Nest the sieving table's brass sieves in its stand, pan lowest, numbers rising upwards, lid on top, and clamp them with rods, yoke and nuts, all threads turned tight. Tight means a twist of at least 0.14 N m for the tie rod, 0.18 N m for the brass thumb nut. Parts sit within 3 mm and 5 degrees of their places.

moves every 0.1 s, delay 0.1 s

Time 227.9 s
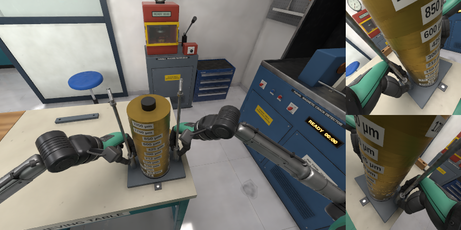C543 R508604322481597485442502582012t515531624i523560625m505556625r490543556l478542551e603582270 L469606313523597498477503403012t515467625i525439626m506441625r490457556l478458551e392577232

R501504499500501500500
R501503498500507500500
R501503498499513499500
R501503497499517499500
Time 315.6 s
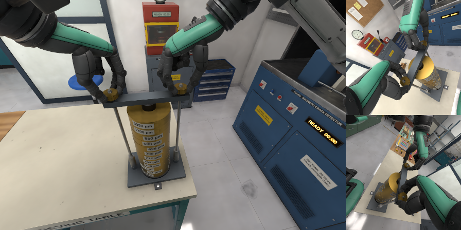C543 R508540319500600499400500500019t515531624i524562625m506568625r490543556l478542551e599537299 L470542314501600500457500410020t515469624i524434625m506434625r490457556l478458551e387522255

R502499504500507500500 L501498500500506500500
R502499505500505500500 L501498500500504500500
hold
hold
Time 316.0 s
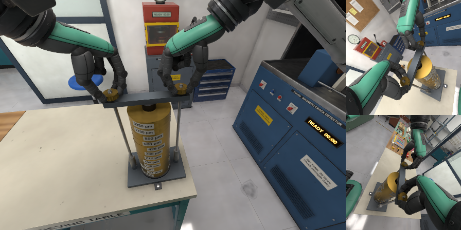C543 R508540319500600499400500508019t515531624i524562625m506568625r490543556l478542551e601536298 L470542314500600500450501414020t515469624i524434625m506434626r490457556l478458551e387522254

R502499505501505500500 L501498501500504500500
R502499505501510500500 L501498500500508500500
R502499505501514500500 L501498500500512500500
R502499505500516500500 L501498501499516500500
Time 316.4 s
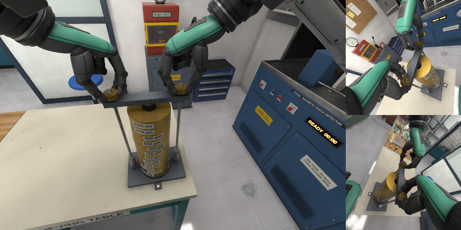C543 R508540319500600499401500516019t515531624i524562625m506568625r490543556l478542551e602536298 L470542314500600501443501418020t514469624i524434625m506434626r490457556l478458551e386524254

R502499505500519500500 L501498500499518500500
R502499505501520500500 L501498500500519499500
R503498505501520500500 L501498500500519499500
R503498504501521500500 L501498500500519500500
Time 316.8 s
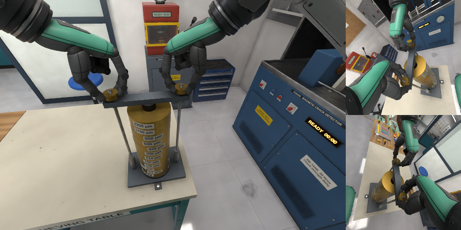C543 R507540319499600499407500537019t515531624i524562625m506568625r490543556l478542551e603534297 L470542314501600500427501432021t514469624i524434625m506434626r490457556l478458551e387526255

R503499504501521500500 L501498500500520500500e503502505
R504498505500520500500 L501497500500520500500
R504498504500520499500 L501497500500520500500
R504498504501521499500 L501498500500519500500
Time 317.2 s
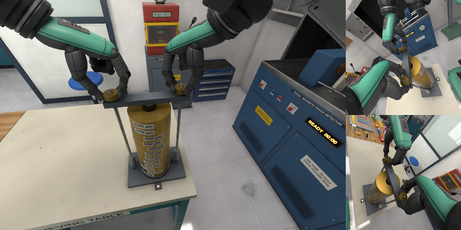C543 R507541319499600499421500561019t515531624i524562625m506568625r490543556l478542551e603532297 L470542314501600500411501455021t514469624i524434625m506434626r490457556l478458551e388528257

R504498504501521500500e497489502 L501497500500519500500
R504498504500519500500t505537481 L502497499500518501500
R505498504500513499500 L502497499500512500500
hold
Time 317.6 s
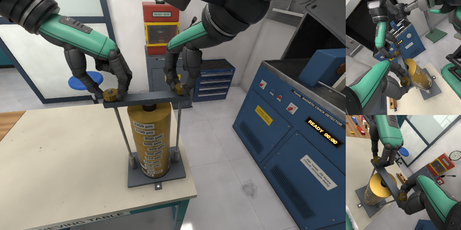C543 R507540319499600499440500580019t515531624i524562625m506568625r490543556l478542551e601528298 L470542314501600500402501480021t514469624i524434625m506434626r490457556l478458551e390529261

R505498503
hold
R505498503501502500500 L502497499499501501500
R505498503501505500500 L502497499500505501500
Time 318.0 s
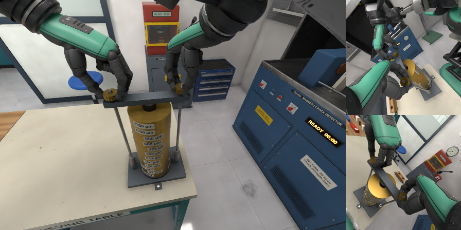C543 R507540319500600499444500583019t516531624i524562625m506567625r490543556l478542551e600528299 L470542314501600500401501484021t514469624i524434625m506434626r490457556l478458551e391530261

R505498503500509500500 L502497499500509500500
R505498503500514500500 L502497499500512500500i496522492m500521490
R505498503500517499500 L501497499500515501500e507497508
R505498502501519499500 L502497499500518501500
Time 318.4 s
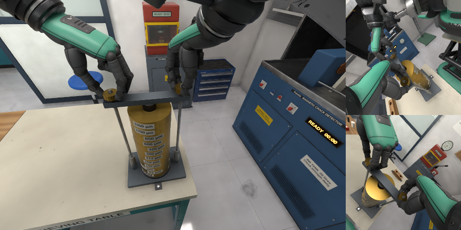C543 R507541319499600499455500589019t516531624i524562625m506567625r490543556l478542551e599527299 L470542314501600501400501497021t514469624i524434625m507434626r490457556l478458551e392530263

R505498502501520499500 L501498499500520500500
R505498502500521500500e490486504 L501498498499520500500
R505498502500521500500e491481502 L501497498499520501500
R506498502500521499500e492478501 L502497498500520501500t504463482
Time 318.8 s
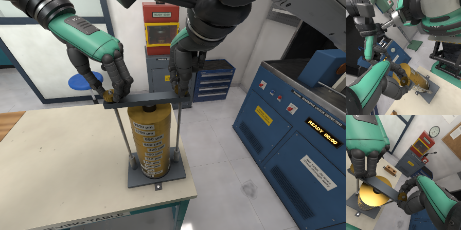C543 R507541319499600499481500598019t516531624i524562625m506567625r490543556l478542551e594523302 L470543314501600500403501524021t514470624i524434625m508433626r490457556l478458551e396531268

R506497501500520499500e491477499 L501498498500520501500
R506497501500520499500e490478499 L501498499500519501500
R506497501500521500500e488479499 L501498499500519501500
R506497501501521500500e488479498 L501498498500520501500
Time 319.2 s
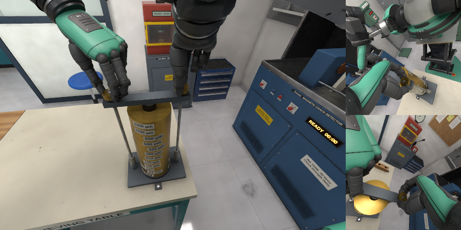C543 R507540319499600499508501600019t516531624i524562625m506567625r490543556l478542551e590514302 L470542314501600500413501550022t518470624i522433625m508434626r490457556l478458551e402530273

R502499499500498500500e502502500 L502499499500498500500
R502499498
Lt499462481m497519491
hold
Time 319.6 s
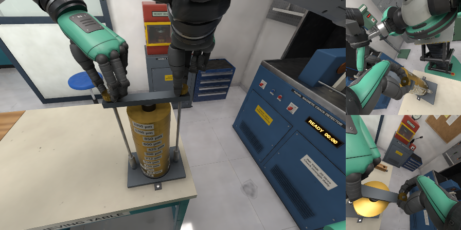C543 R506541319499600499510501600019t517531624i524562625m506567625r490543556l478542551e588512302 L470542314501600500414501551021t516471624i522434625m508435625r490457556l478458551e403530274

L501499498
R503499499500501500500t502537482 L501499498500501500500
R503499499500507499500e496489498 L501499499500507501500
R504499498501514499500e492480496 L501499498500514502500
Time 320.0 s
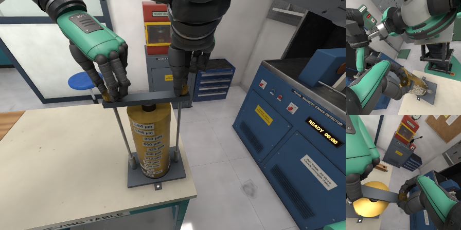C543 R506541319499600499513501599019t517531624i524562625m506567625r490543556l478542551e588511302 L470542314501600500416501554021t515470624i522434625m507435625r490457556l478458551e403530274

R504498498501513499500e493482496 L501499498500513502500
Re497492498
hold
hold
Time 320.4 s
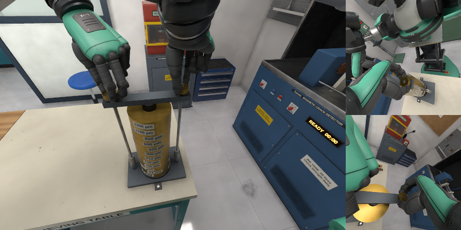C543 R506541319500600500524500597019t515531624i524562625m506568625r490543556l478542551e586506301 L470542314500600500423500563021t516470624i523434625m506435625r490457556l478458551e406530276

L501499498500506500500t500463482i498521492
L501499498500510500500e506495504
L501499498500508501500
hold
